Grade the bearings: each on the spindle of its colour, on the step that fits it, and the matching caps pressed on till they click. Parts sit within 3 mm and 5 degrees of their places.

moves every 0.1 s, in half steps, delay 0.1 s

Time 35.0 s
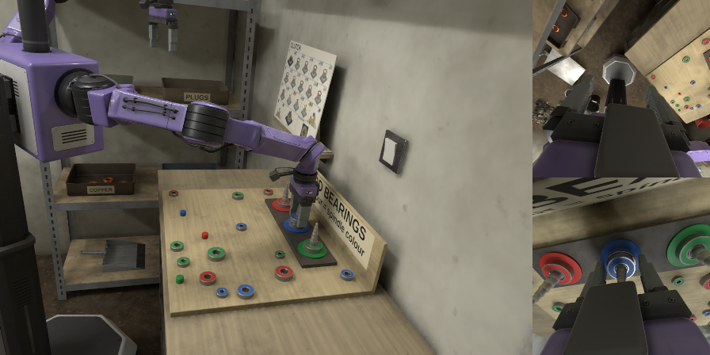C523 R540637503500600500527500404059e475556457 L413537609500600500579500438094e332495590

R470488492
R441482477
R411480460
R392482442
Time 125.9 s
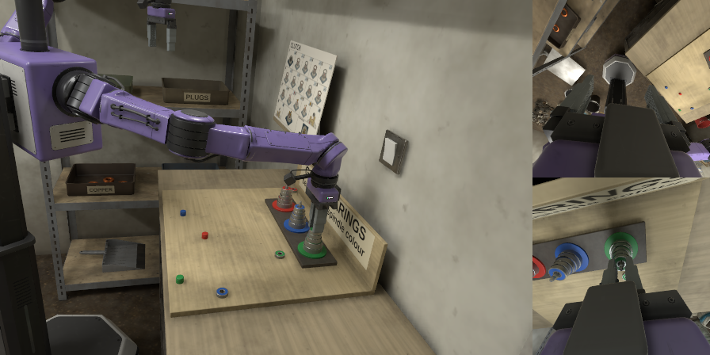C523 R549625473501600500527500404018e470559446 L412537610500600500579500438094e332494590

R468488490499500502522
R439508483
R420534480
R415562476
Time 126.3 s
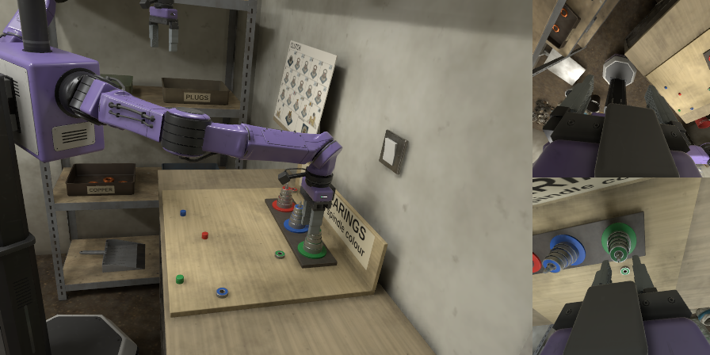C523 R542625472501600499527499404040e467556441 L413537609500600500579500438094e332494590

R421574478
R436564481e476470474
R450546485
R470522492
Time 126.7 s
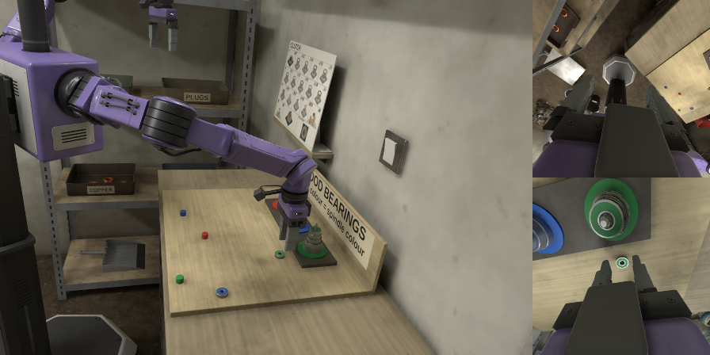C523 R529636468500600499527499404040e461550433 L413537609500600500579500438094e332494590

hold
hold
hold
hold
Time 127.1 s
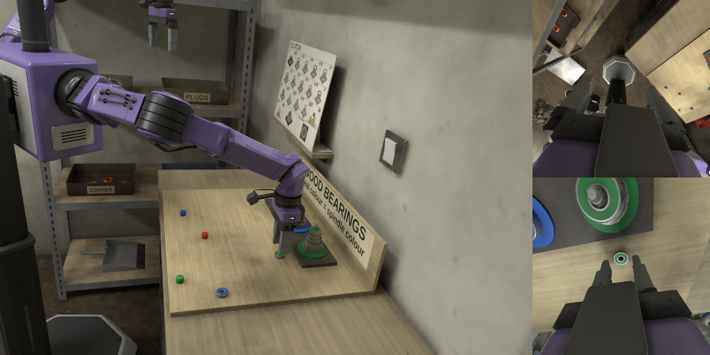C523 R526638467500600500527499404040e459547431 L413537609500600500579500438094e332494590

hold
R499514502
R499528502
R499536502
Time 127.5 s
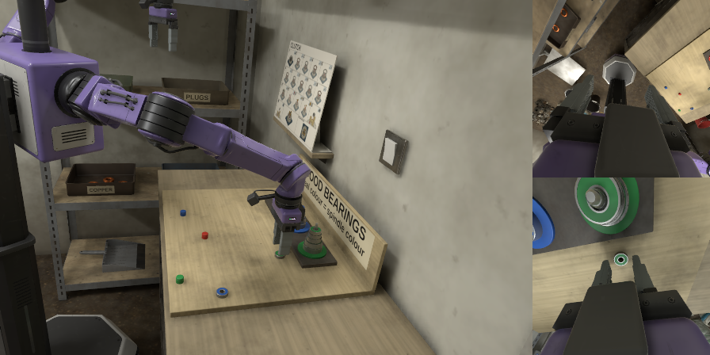C523 R527639467500600500527500404040e459548432 L413537609500600500579500438094e332494590

R500530500
R501516498
hold
R500500500
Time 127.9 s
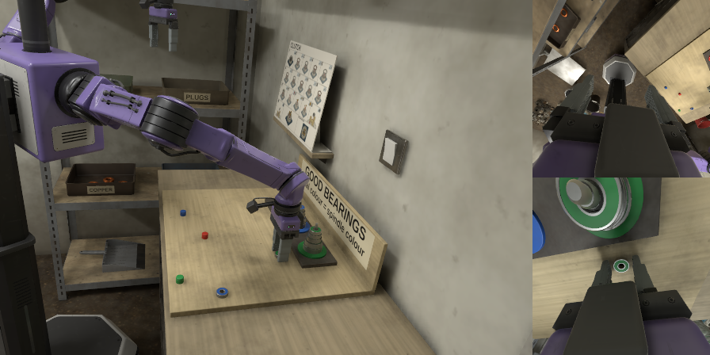C523 R527644467500600500527500404040e461550433 L413537609500600500579500438094e332494590

R499500502500500500476
hold
R500500500
hold
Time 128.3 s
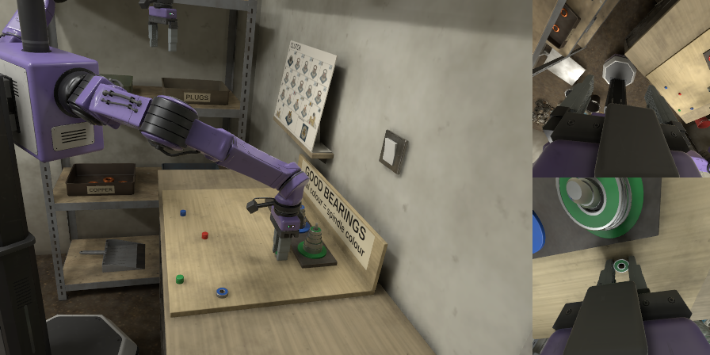C523 R527644467500600500527500404027e461550433 L413537609500600500579500438094e332494590

R500496500
R502482501
R504460501
R512430503
R522404507
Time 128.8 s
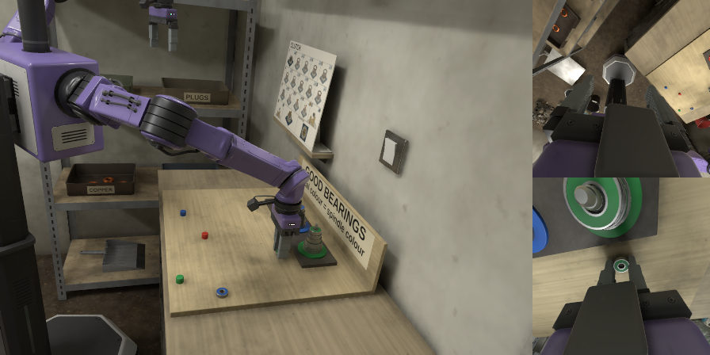C523 R527642467500600500527500404027e460549432 L413537609500600500579500438094e332494590

R538390511
R554392517
R575414522
R589442526500500500500
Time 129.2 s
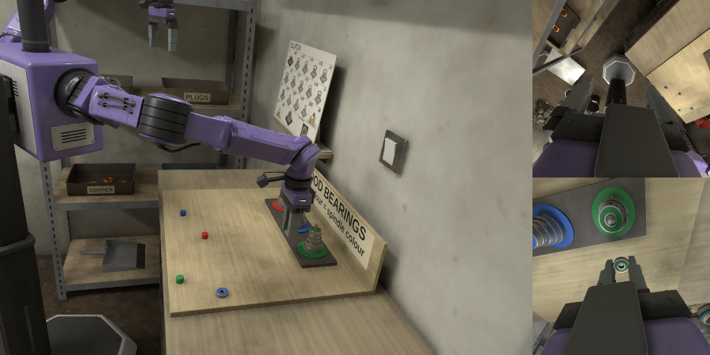C523 R533624469500600500527500404027e460548432 L413537609500600500579500438094e332494590

R583476524
R564500519
R537508510
hold
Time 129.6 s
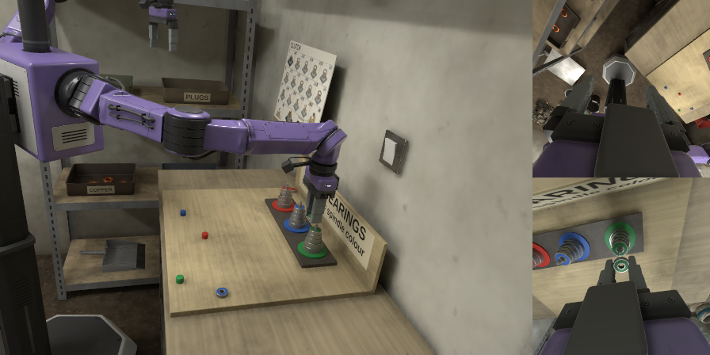C523 R546617473499600500527500404027e468556443 L413537609500600500579500438094e332494590

R503500499
hold
hold
hold
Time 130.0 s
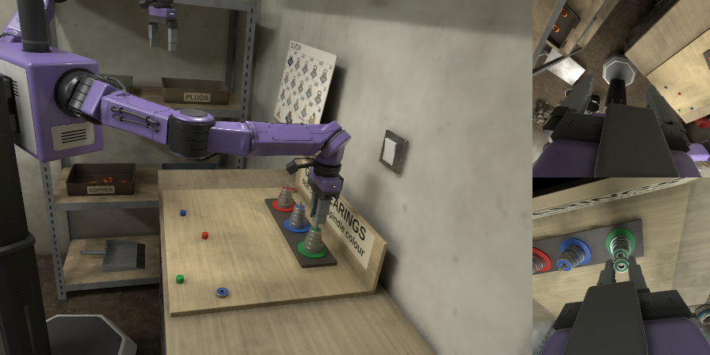C523 R548617473500600500527500404027e469558445 L413537609500600500579500438094e332494590

hold
R501500503
hold
hold
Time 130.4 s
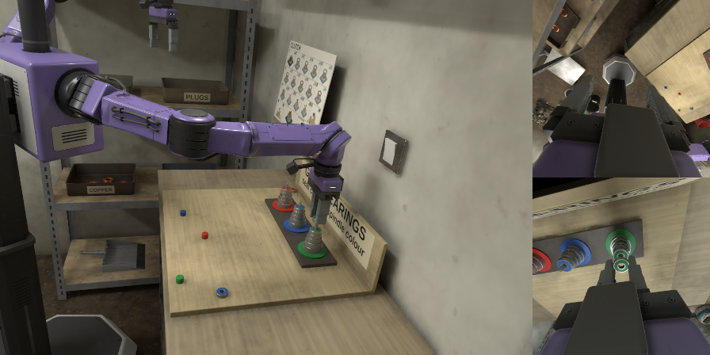C523 R549618473500600500527500404027e470558445 L413537609500600500579500438094e332494590

R500500500
hold
hold
R498510499
R498520499
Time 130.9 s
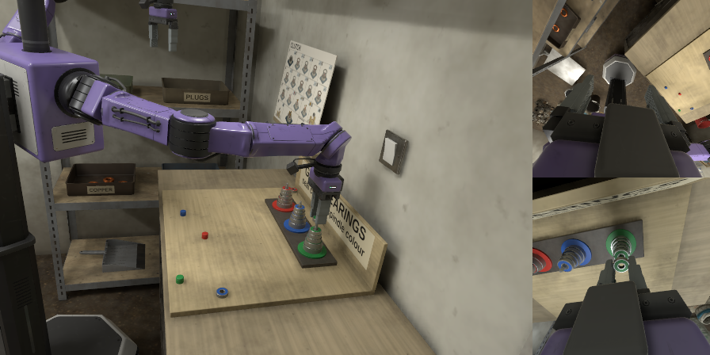C523 R549618474500600500527500404027e470558445 L413537609500600500579500438094e332494590

R498530499
R500530500
R500522500
hold
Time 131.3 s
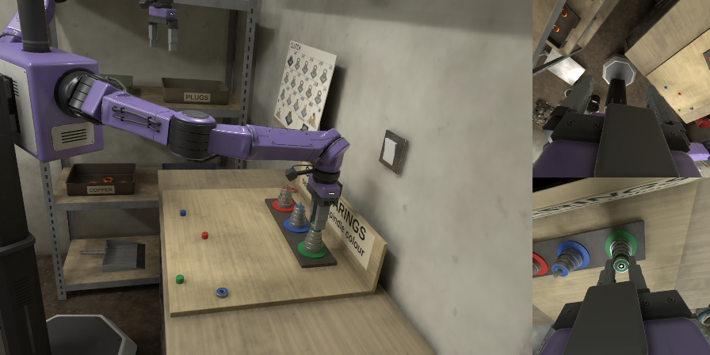C523 R549623473500600500527500404027e470559446 L413537609500600500579500438094e332494590

hold
hold
hold
R498504499500500500514
hold
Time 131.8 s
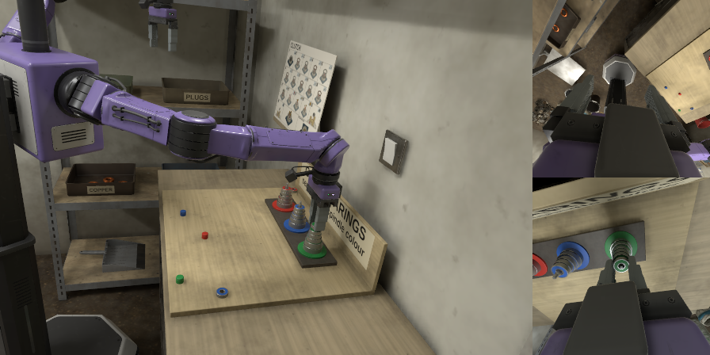C523 R549623474500600500527500404027e470559446 L413537609500600500579500438094e332494590

hold
R500498500
R499490502
R499474502
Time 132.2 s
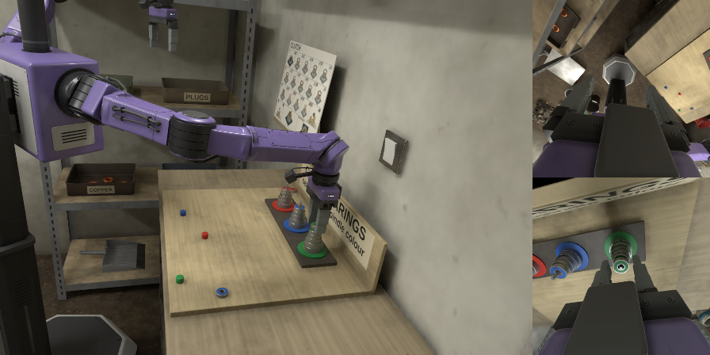C523 R549624473500600500527500404041e470559445 L413537609500600500579500438094e332494590

R499470502
R500482500
hold
hold
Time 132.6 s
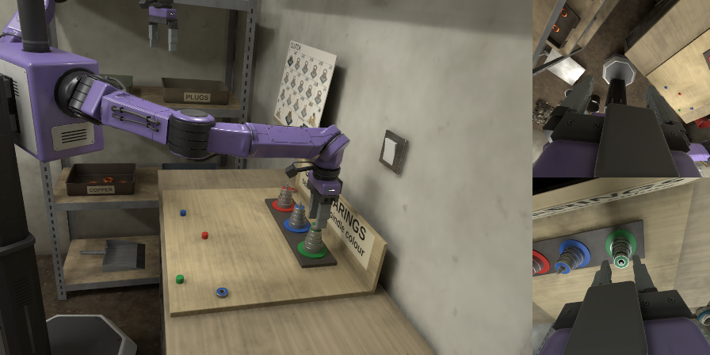C523 R548620473501600500527500404041e469558445 L413537609500600500579500438094e332494590

hold
R500502500500500500475
hold
R499500502
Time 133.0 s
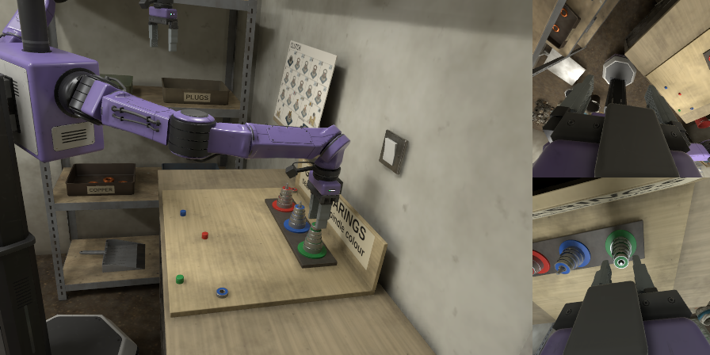C523 R549620473500600500527500404029e470558445 L413537609500600500579500438094e332494590

hold
R499500502
R500508500
R500518500
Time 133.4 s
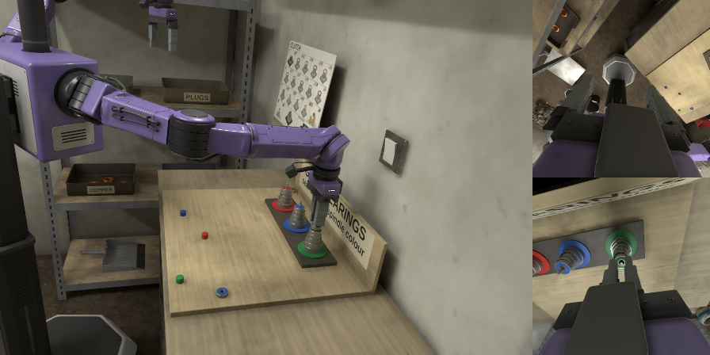C523 R549620474500600500527500404016e470558445 L413537609500600500579500438094e332494590

R500524500
R500528500
R500534500
R501540498
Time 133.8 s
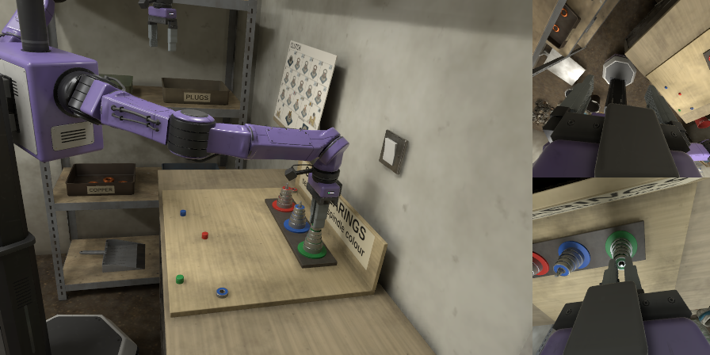C523 R549622474501600500527500404016e470558445 L412537609500600500579500438094e332494590

R501538498
hold
hold
hold
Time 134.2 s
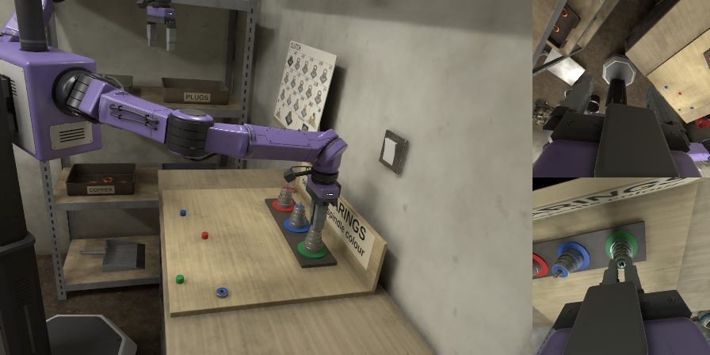C523 R548623474502600501527500404016e470559446 L412537610501600500579499438094e332494590

R501514498
R498496499
R485488490
R466486479501500503524
R437492457
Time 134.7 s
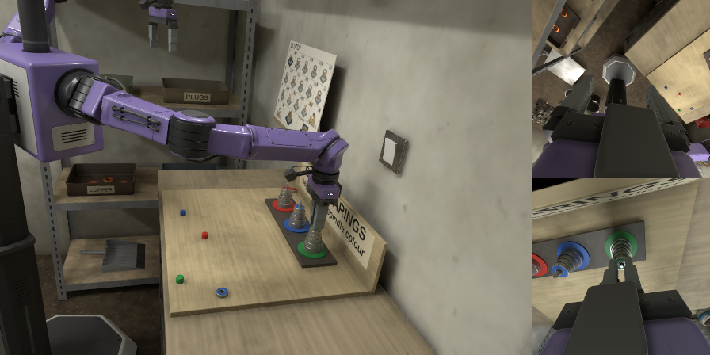C523 R548622473501600500527500404016e469558445 L414537609500600500579500438094e332495590

R415504440e443428428
R406520425e436422428
R406528417e432422437
R409534417e430436446
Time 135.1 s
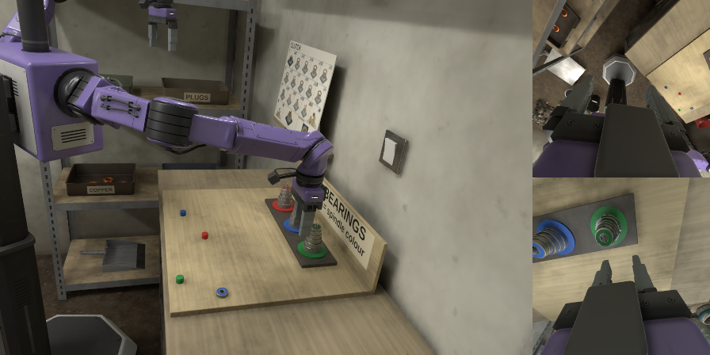C523 R536623464500600500527500404040e461548433 L413537609500600500579500438094e332494590

R407536416e430442453
R407536416
R407534416
R407534416
